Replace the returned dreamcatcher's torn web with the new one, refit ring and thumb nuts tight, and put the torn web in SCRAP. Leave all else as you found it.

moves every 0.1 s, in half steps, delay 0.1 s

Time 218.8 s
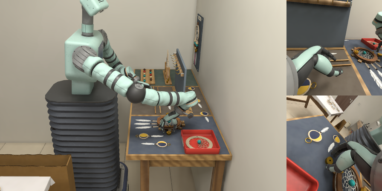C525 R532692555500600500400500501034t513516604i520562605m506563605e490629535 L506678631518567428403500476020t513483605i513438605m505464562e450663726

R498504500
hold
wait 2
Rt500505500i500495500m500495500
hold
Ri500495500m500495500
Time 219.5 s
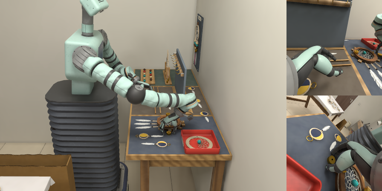C525 R532694555500600500400500501032t513517604i520562605m506562605e490631536 L506678631518567428403500476020t513483605i513438605m505464562e450663726

Rt500504500i500495500m500495500
Rt500503500i500495500m500495500
Rt500503500i500495500m500495500
Rt500499500
Rt500506499i499498499m499498499
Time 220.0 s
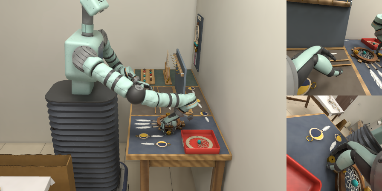C525 R532694555500600500400500501020t513521604i520554606m506554606e490631536 L506678631518567428403500476020t513483605i513438605m505464562e450663726

Rt501513497i499496499m499496498
Rt501518495i499494498m499494497
R496492501
R496482501t501516495i499491497m500492497
R498472500498482500500m500491497
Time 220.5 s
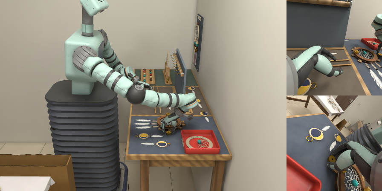C525 R532694555500600500400500501017t513524604i520554605m505554605e489630536 L506678631518567428403500476020t513483605i513438605m505464562e450663726

R500464500498452500500i498491497e516464499
R501458504500424500500e522442496
R500448510500406500500e521430492
R502452522498398502500e516446499
R505468540498394502500e514470512
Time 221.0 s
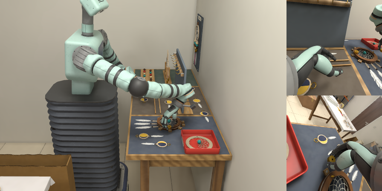C525 R532684556501600500414501449017t513524604i520553605m505553605e493618533 L506678631518567428403500476020t513483605i513438605m505464562e450663726

R508484547500402502500e508496513
R510492545500416502500
R506500532500440500500
R500504514
R498506502500496500500
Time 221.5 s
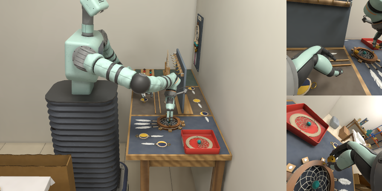C525 R535680566500600499480499402017t513524604i520553605m505553605e494617535 L506678631518567428403500476020t513483605i513438605m505464562e450663726

R500504500500500500500
hold
hold
hold
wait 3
R496506499
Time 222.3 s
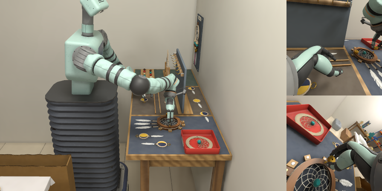C525 R535682567500600499482499402017t513524604i520553605m505553605e494619536 L506678631518567428403500476020t513483605i513438605m505464562e450663726

R494514499
R496514499
R498510500
R498506500
R498504500
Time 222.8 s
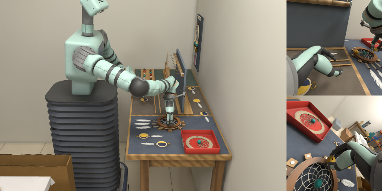C525 R534686566500600500482499402017t513524604i520553605m505553605e493622536 L506678631518567428403500476020t513483605i513438605m505464562e450663726

hold
R498498502
hold
R496498499
hold
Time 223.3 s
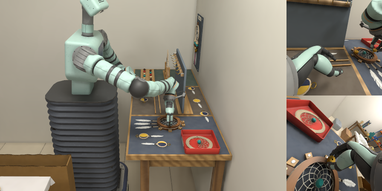C525 R534687567500600499482499402017t513524604i520553605m505553605e493623536 L506678631518567428403500476020t513483605i513438605m505464562e450663726

R498498498
R500500500
hold
R498498500
hold
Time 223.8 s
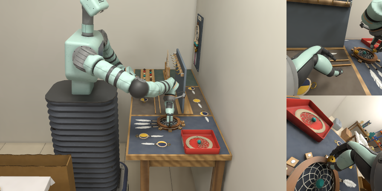C525 R534687566500600500482499402017t513524604i520553605m505553606e493623536 L506678631518567428403500476020t513483605i513438605m505464562e450663726

hold
R498500500
R498504500500502500500
R498504500500518498500
R498502500500538498500
R498498500502550500500
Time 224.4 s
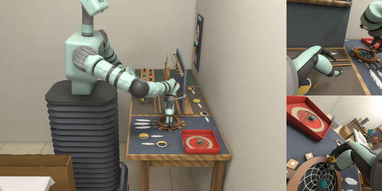C525 R534689566500600499477499403017t513523604i520553605m505553605e493624537 L506678631518567428403500476020t513483605i513438605m505464562e450663726

R498498500502558500500
R498498500500562500500
R498498500500564500500
R498498500500568500500
R498496500500574500500
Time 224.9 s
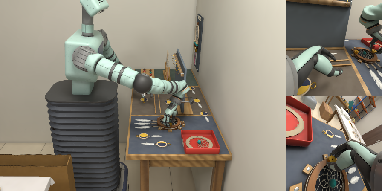C525 R534689566500600500424500435017t512523604i520553605m505553605e497619543 L506678631518567428403500476020t513483605i513438605m505464562e450663726

R498498500500586500500
R498498500502596498500
R498498500502602498500
R498498500502608500500
R498498500500610500500
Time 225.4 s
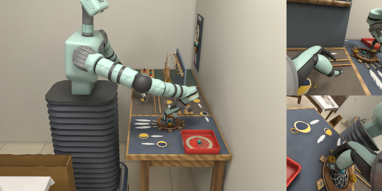C525 R534689567500600500402500519017t512523604i520553605m505553605e496618541 L506678631518567428403500476020t513483605i513438605m505464562e450663726

R496498499500610500500
R498498498502610498500
R498498498502610498500e443490421
R498498498502610498500
R498498498500610498500
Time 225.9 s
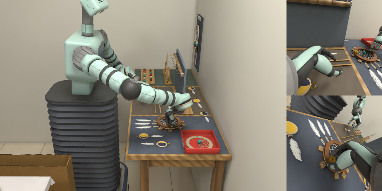C525 R534689567500600499470501596017t512523604i520553605m505553605e485618521 L506678631518567428403500476020t513483605i513438605m505464562e450663726

R496498499500610498500e450466446
R496500499500606498500
R496498499502586498500e493442485
R496498501502566498500
R494498501502554500500e497486496
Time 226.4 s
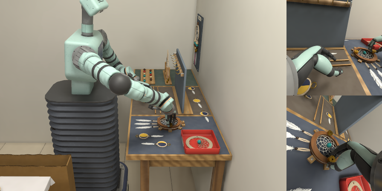C525 R535689566500600499560501580017t512524604i520553605m505553606e474606509 L506678631518567428403500476020t513483605i513438605m505464562e450663726

R492498503500554500500e473540484
R494500503498574500500e458582483
R498498498500594498500
R498498498499606496500
R498498500500610498500
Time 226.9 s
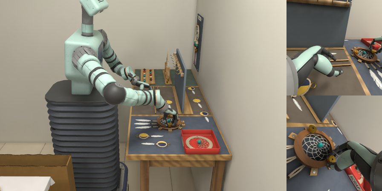C525 R534689566499600500595501530017t512524604i520553605m505554606e468616506 L506678631518567428403500476020t513483605i513438605m505464562e450663726

R498498500500612498500
R498498500498612498500
R498498500496602501500e544550567
R498498500496584501500
R498498500498552500500
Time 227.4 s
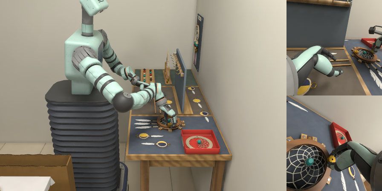C525 R534689566500600501569500428017t512523604i520553605m505553605e476633520 L506678631518567428403500476020t513483605i513438605m505464562e450663726

hold
hold
R498496500t502513496i499493498m500493496
R498496502498492500500t501506499i499497499m500497499
R498496502500466500500t500499500i500501500m500501500
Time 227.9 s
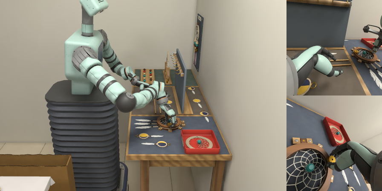C525 R534689566500600500558500419017t512523604i520553605m505553605e479635524 L506678631518567428403500476020t513483605i513438605m505464562e450663726

R498496500500438500500i500501500
R498496500500414500500t499498500i500502500m500502500
R498496500500400500500t499498500i500502500m500502500e463448440
R498496500500394500500t499496500i500505500m500505500
R498498500500392500500t500496500i500505500m500506500
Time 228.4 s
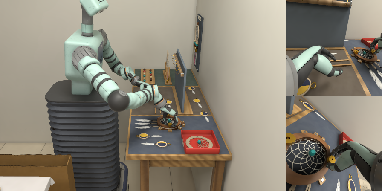C525 R534689567500600499598500478023t512520604i520556605m505556606e472628513 L506678631518567428403500476020t513483605i513438605m505464562e450663726

R498498498502394502500t500498500m500504500
R498496500502398502500t501500500
R498494500502412500500e527428501
R500494498502428500500
R504494497500438500500e520482511
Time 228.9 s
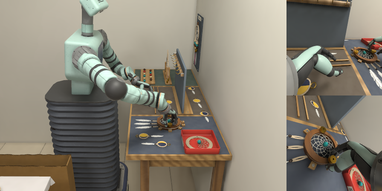C525 R534689566500600499576501565030t513518604i520561605m505561606e470611506 L506678631518567428403500476020t513483605i513438605m505464562e450663726

R504496499498428500500e504538509
R498496500500406502500
R496496503502394502500
R499496504502392502500
R499496504500392500500
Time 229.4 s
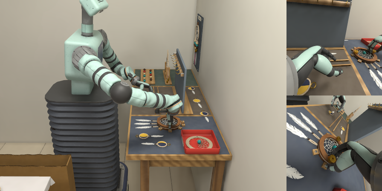C525 R534689566500600499503501600030t513518604i520561605m505561606e475617511 L506678631518567428403500476020t513483605i513438605m505464562e450663726

R499496504500394500500e566510574
R498496502498394500500
R498496500496392501500
R498496500496392501500
R498494502496394499500
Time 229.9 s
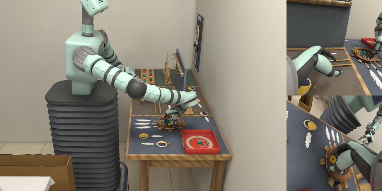C525 R535689566500600501416499554030t513518604i520561605m505561606e491621531 L506678631518567428403500476020t513483605i513438605m505464562e450663726

R498494500496394499500
R500496500496392499500e521492547
R500498500496392499500
R498496500496394499500
R498496500498394498500
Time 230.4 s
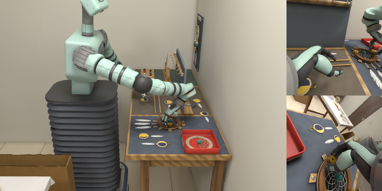C525 R535689567500600501410500456030t513518604i520561605m505561606e497621544 L506678631518567428403500476020t513483605i513438605m505464562e450663726

R498496498498394498500
R498496500498404500500
R498496500500418500500
R498498500500444500500
hold
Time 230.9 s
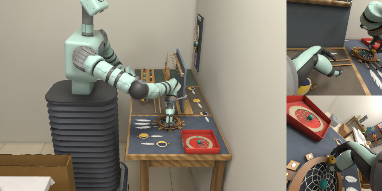C525 R535689567500600500478500403030t513518604i520561605m505561606e493626538 L506678631518567428403500476020t513483605i513438605m505464562e450663726

R498498500500496498500
hold
hold
Ri500499500m500499499
Rt500505500i500495500m500494500
hold
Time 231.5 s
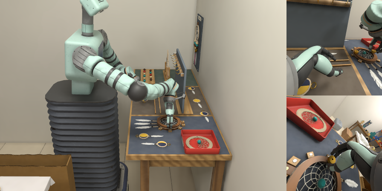C525 R535689567500600500483500402029t513518604i520560605m505560605e491627537 L506678631518567428403500476020t513483605i513438605m505464562e450663726

Ri500495500
Rt500504500i500495500m500494500
Rt500499500i500495500m500499499
Ri500498500m500498499
Rt500506499i499497499m500496498
Rt501513497i499495498m500493498
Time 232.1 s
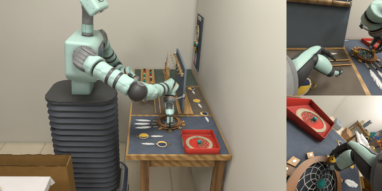C525 R535689566501600500482500402020t513522604i521554606m505555605e491627537 L506678631518567428403500476020t513483605i513438605m505464562e450663726

Rt501512497
R498496500t501511497i499494498m500493497
R498496500500520500500
R500496500500550500500
R500496500500578500500
R498496500500596500500
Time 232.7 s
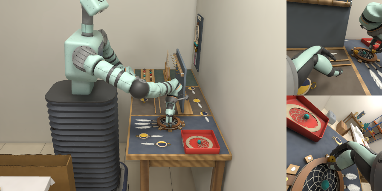C525 R535689566500600500458500409017t512523604i520553605m505554605e493625539 L506678631518567428403500476020t513483605i513438605m505464562e450663726

R498496500500604500500t501512497m500493498
R498496500502606500500t502514496i499494498m500492497
R498496500502606500500t502515496i499493498m500491497
R498496498500604500500t502516495i498492498
R498498498500604500500
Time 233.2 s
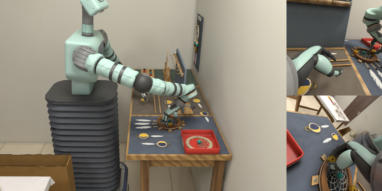C525 R535689566500600500402500478017t512524604i521553605m505554605e497620544 L506678631518567428403500476020t513483605i513438605m505464562e450663726

R498498498502606498500
R498498498502604498500
R498498498500604500500e461498430
R498498498500606500500
R498498498502606498500
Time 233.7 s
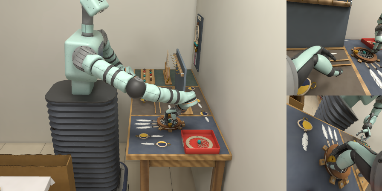C525 R535689566499600499438500578017t513524604i520553605m506554606e490620529 L506678631518567428403500476020t513483605i513438605m505464562e450663726

R496498499502604498500e438484428
R496498499500604498500
R498498498500606498500
R498498498499606496500e473444464
R498498498499592496500
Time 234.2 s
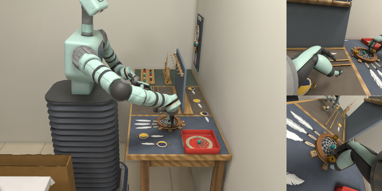C525 R535689566499600499536502593017t513524604i520554606m506554606e475614511 L506678631518567428403500476020t513483605i513438605m505464562e450663726

R496498501502570498500
R494498503502558500500e486504490
R494498503502558500500e469548483
R494498501500576500500t501513496i499493497e468572489
R496498501500596500500t501515496i499492498m499490496
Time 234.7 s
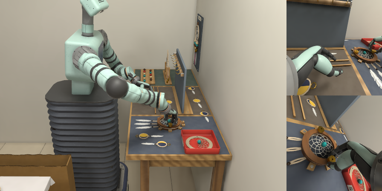C525 R534689566499600500586501550017t513524604i520554605m506554606e471609507 L506678631518567428403500476020t513483605i513438605m505464562e450663726

R498498500500606498500
R498498500498608498500
R498498500498608498500m500491496
R498498500498606498500
R498498502498594500500e542542564
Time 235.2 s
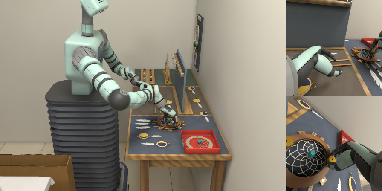C525 R535689566500600501588501453017t513523605i520553606m505553605e473627513 L506678631518567428403500476020t513483605i513438605m505464562e450663726

R498498502498578500500
R496496503496546501500
hold
R496498501498502500500t502514496i499495498m500493497
Rt502512497i499496499m500494498
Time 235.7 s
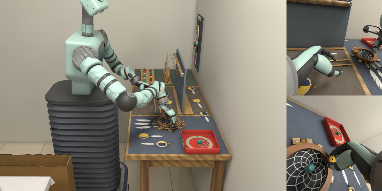C525 R535689566500600500557500418017t512523605i520552605m505553605e480634524 L506678631518567428403500476020t513483605i513438605m505464562e450663726

R498496500500500500500t501510498i499497499m500495498
R498496502500498500500t500504499i500498499m500498499
R498498500500494500500t500499500i500499500m500500499
R498498500500468500500t500499500i500501500m500501500
R498498500500440500500t500498500i500502500m500502500
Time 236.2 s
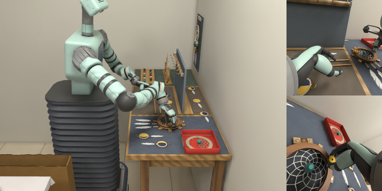C525 R535689566500600500562500421020t513522605i521554606m506554605e479634524 L506678631518567428403500476020t513483605i513438605m505464562e450663726

R496496499500416500500t499498500i500502500m500502500
R496496501500400500500t499495500i500506500m500505500e463450440
R498498500500394500500t500496500i499507500m500505500
R498496500500394502500t500498500i499505500
R498496500500394502500i499502500
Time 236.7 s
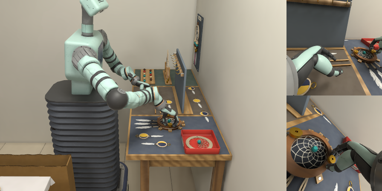C525 R534689566499600499600501497030t512517605i520560606m506560605e471624511 L506678631518567428403500476020t513483605i513438605m505464562e450663726

R498498500502398502500t500501500
R498496500504412501500i500499500e522428500
R500494498502428500500
R503494495500438500500
R504496497498432500500e508526509
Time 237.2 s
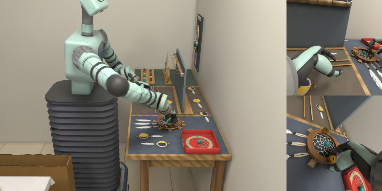C525 R534689566499600499569501572030t512518605i520561606m506560605e472607507 L506678631518567428403500476020t513483605i513438605m505464562e450663726

R500496502500412500500
R496496503502396502500
R496494503502392502500
R499496504502392500500
R499496504500392500500
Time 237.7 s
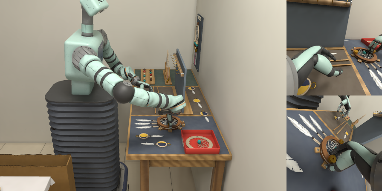C525 R535689566500600500487500599030t512518605i520560606m506561605e478618514 L506678631518567428403500476020t513483605i513438605m505464562e450663726

R498496502498394500500e565506582
R498496502496394501500
R498496502496392501500
R498496500496394499500
R498496500496394499500
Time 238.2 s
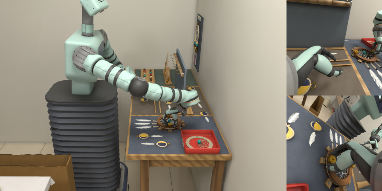C525 R535689566500600501409499540030t512518605i520560606m506561605e493621535 L506678631518567428403500476020t513483605i513438605m505464562e450663726

R498496500496392499500e522494547
R498496500496392499500
R498496500498392498500
R498496500498394500500e498502498
R498496500498396500500
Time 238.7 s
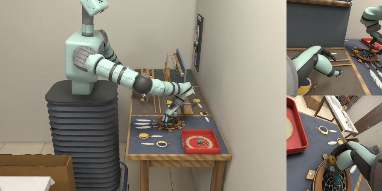C525 R535689567500600501413500451030t512518605i520560606m506561605e497621543 L506678631518567428403500476020t513483605i513438605m505464562e450663726

R498496500498402498500
R498496500500414498500
R498498500500438500500
R498498498500472500500
hold
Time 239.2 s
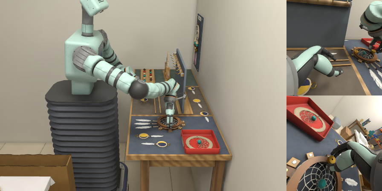C525 R534689566500600500481500402030t512518605i520560606m506561605e493625537 L506678631518567428403500476020t513483605i513438605m505464562e450663726

R500496500500500500500
hold
hold
Rt500506500i500494500m500495500
hold
R498498500t500506500i500494500m500495500
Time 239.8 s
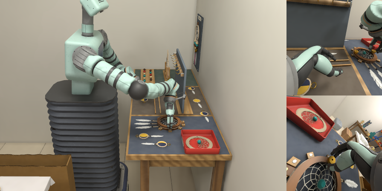C525 R535689566500600500482500402028t512519605i520560606m506560605e492625537 L506678631518567428403500476020t513483605i513438605m505464562e450663726

Rt500500499i500493500m500495500
Rt500501500i500497500m500499500
Rt501507498i499496498m500497498
Rt502515497i499495498m500496498
Rt502519494i499493497m499493497
R498496500500514500500
